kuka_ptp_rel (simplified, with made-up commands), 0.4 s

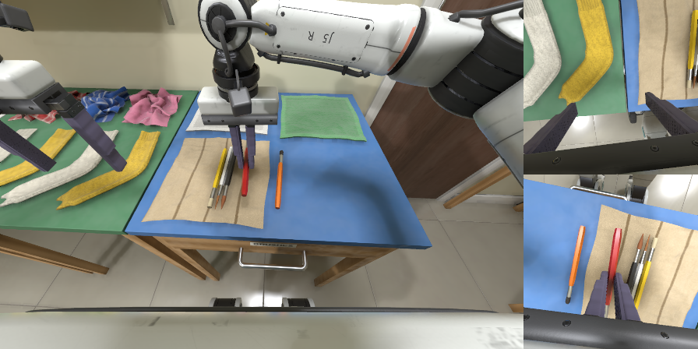R joints 101 5 -87 84 -79 95 -101, 428 37 868, -1 -1 -100, 0 100 -1, 13. L joints -19 120 33 114 120 -88 37, 370 340 928, 0 0 -100, 0 -100 0, 128. Torso joints 216. Base. Head 0 52. Camera 145 0 1178, 62 0 -78, 0 -100 0

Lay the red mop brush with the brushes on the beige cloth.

R: PTP_REL {A1 -1.67, A2 -11.25, A3 -1.71, A4 -12.92, A5 -1.84, A6 -1.73, A7 0.93}
R: GRIP(10.3)
L: PTP_REL {A1 -0.03, A2 0.09, A3 0.04, A4 0.00, A5 0.04, A6 0.02, A7 0.04}
